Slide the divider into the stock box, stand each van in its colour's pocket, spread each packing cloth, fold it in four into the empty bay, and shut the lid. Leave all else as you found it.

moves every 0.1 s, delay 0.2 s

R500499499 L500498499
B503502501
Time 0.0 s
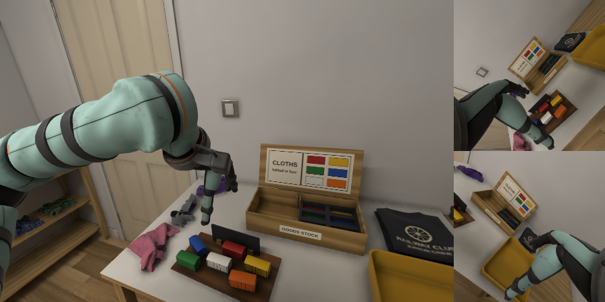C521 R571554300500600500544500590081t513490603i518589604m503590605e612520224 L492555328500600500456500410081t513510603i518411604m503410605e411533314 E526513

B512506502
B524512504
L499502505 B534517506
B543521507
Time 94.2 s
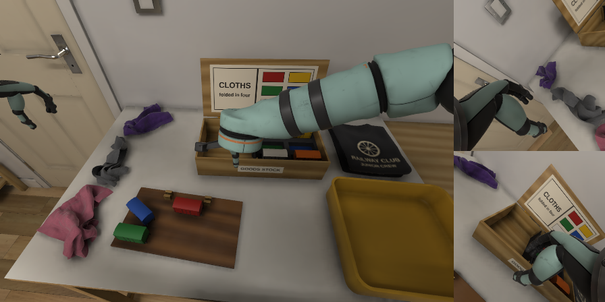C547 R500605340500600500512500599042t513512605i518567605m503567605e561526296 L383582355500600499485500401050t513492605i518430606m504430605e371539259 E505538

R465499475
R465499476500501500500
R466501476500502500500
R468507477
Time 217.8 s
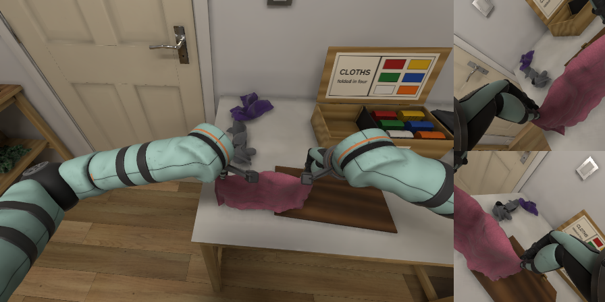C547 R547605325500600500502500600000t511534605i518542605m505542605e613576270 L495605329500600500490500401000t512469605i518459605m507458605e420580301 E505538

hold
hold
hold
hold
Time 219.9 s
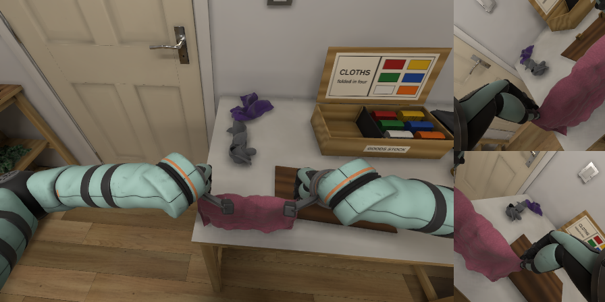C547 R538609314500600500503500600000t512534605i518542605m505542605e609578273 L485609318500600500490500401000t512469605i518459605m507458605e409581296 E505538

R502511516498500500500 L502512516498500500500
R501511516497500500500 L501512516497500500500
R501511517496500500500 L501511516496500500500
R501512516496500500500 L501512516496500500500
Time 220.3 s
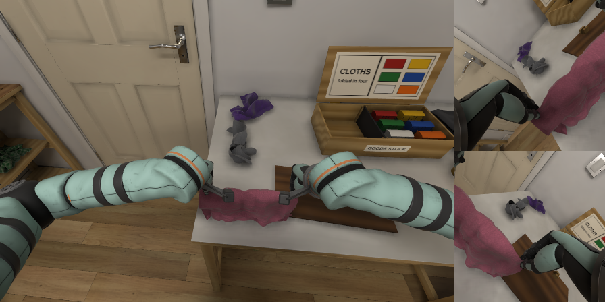C547 R539614320500600497503503600000t511534605i518542605m505542605e608580273 L485614324499600497490497401000t512469605i518459605m507458605e410585294 E505538

R501512516495500500500 L501512517495500500500
R501512516495500501500 L501512516495500500500
R501511516495500501500 L501512516495500501500
R501511516495500500500 L501512516495500501500
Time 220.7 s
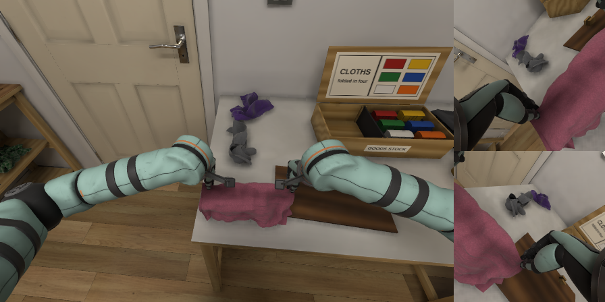C547 R539621329500599488503512599000t512535605i518542605m505542605e604583275 L485621333499599488490488401000t512469605i518459605m507458605e412587294 E505538

R501512517494500500500 L501511517494500500500
R501512517494500500500 L501511517494500500500
R501511517494500500500 L502511517494500501500
R502510517494500500500 L501511517494500501500
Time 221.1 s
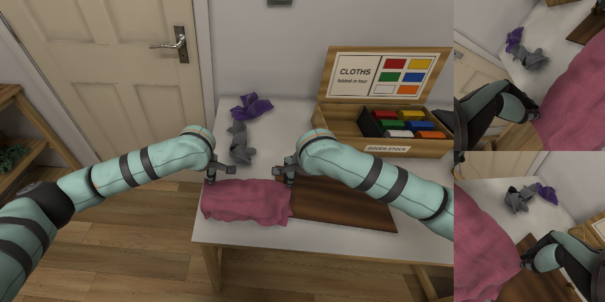C547 R540626336500598479503521598000t512535604i518542605m505543605e601584277 L486626339498598479490479403000t512469605i518459605m507458605e415587296 E505538

R502510516494500501500 L501511516494500500500
R501510516495500501500 L501510515495500500500
R501509515495500500500 L501508514495500501500
R500507511496500500500 L501506512496500501500
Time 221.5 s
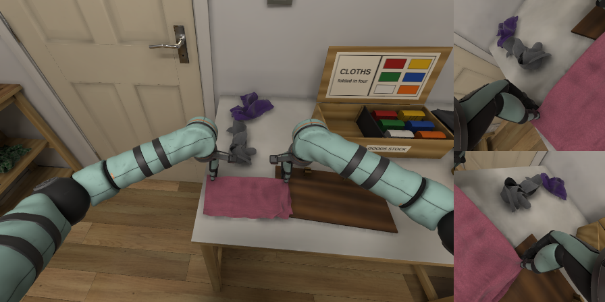C547 R541632344499595468503532595000t512535604i518542605m505543605e593584282 L486633348497595469490468406000t512469605i518459605m507458605e423587298 E505538

R500504508497500500500 L501505509497500500500
R501502505498500500500 L500503505498500500500
R500501503 L500500502
L500499500
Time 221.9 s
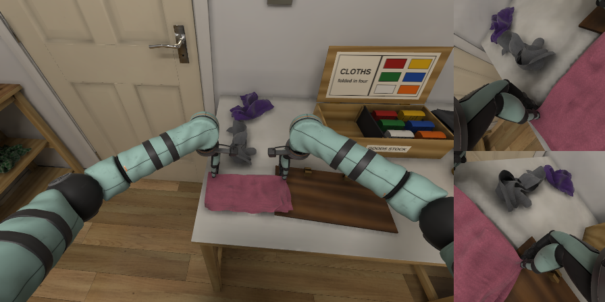C547 R541635348499593463503537593000t512535604i518542606m505543606e589584284 L487636352496593463491463408000t512469605i518459605m507458605e427586299 E505538

hold
hold
L500498499
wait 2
L500498499
hold
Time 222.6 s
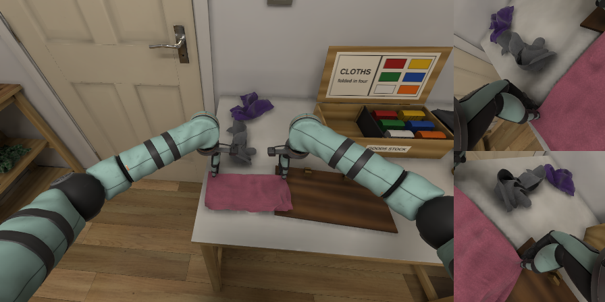C547 R541635349499593463503537593000t512535604i518542606m505543606e588584285 L487636352496593463491463408000t512469605i518459605m507458605e428586299 E505538

L500498499
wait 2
R500500500t504524488i498484492m499493495 L500500500t503472487i498515492m497508496
R501501502t503510495i499496497m499501498 L500501501t502486494i499503497m497500498
R500501502t502493500i500511501m498510500 L500501502t501503498i500490500m498490500
R500500501t502486500i500514500m499513500 Lt501509499i500483501m499486500
R500498500t502484501i500514499m499512500 L500498501t501511500i500485500m499486500
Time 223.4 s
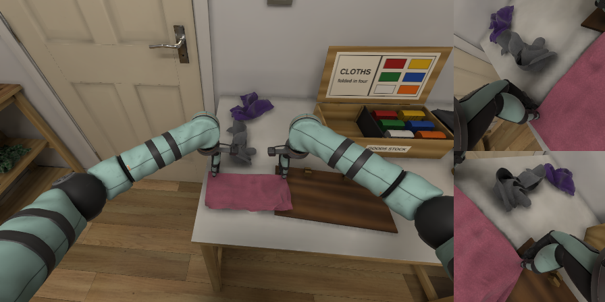C547 R541636350499593463503537593000t511535604i518545605m504546605e587584285 L487637353496593463491463408000t512468604i518456605m504455605e429586300 E505538

R500497500t500490500i500507499m499507500 Li500491500m499492500
R500496500t500496500i500502500m500502500 L500496500t500503500i500498499m500498500
R500495500 L500495500i500501500
hold
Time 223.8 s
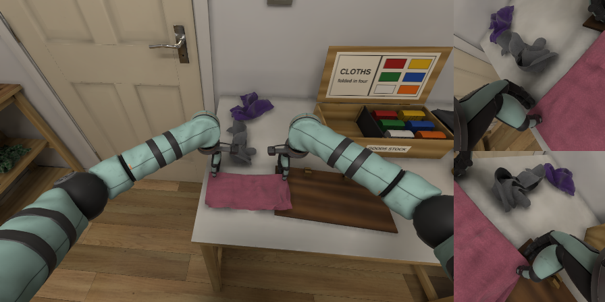C547 R541636350499593463503537593023t513521604i518557605m503557605e587584285 L487636354496593463491463408023t513478604i518442605m503442605e430586300 E505538

Rt500501500
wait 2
R500485499500499500500t500494500i500506500m500506500 L499490499t500504500i500496500m500496500
R499472498501496500500t500488500i500511500m500511500 L499482500
R499475495504491501500 L497478499501500500500
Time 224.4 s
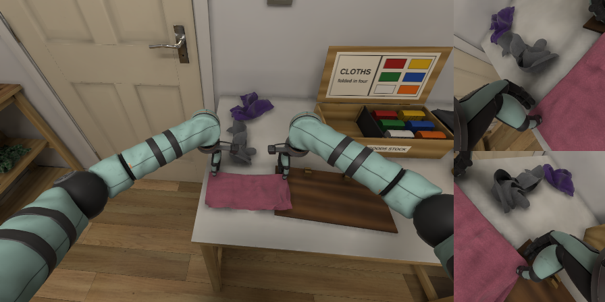C547 R541635350499593463503537593022t513522604i518557605m504557605e587584286 L487636354496593463491463408022t513478604i518444605m503443605e430586300 E505538

R499483492506487503500 L494477498503501499500
R499488490506486503500 L491480496505503498500
R499491490506486503500t500499500 L487483495506504499500
R499493490506486503500 L484485494507505499500
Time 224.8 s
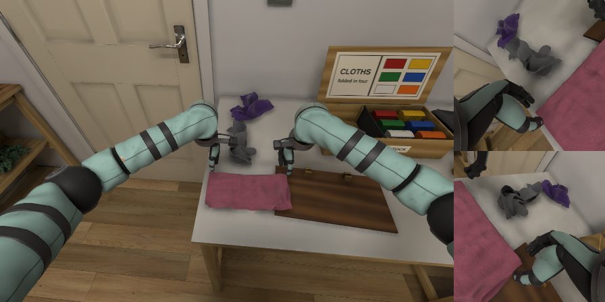C547 R541626349501595468490532594043t513511604i518567606m504567605e592581285 L486628354496594465490465407030t513482604i518440605m503439605e427583301 E505538

R499494490506485502500 L484487494507505498500
R499494490506485502500 L485488494507504498500
R499494490506486503500 L485488494507504498500
R499494490506486503500 L485488494507505499500
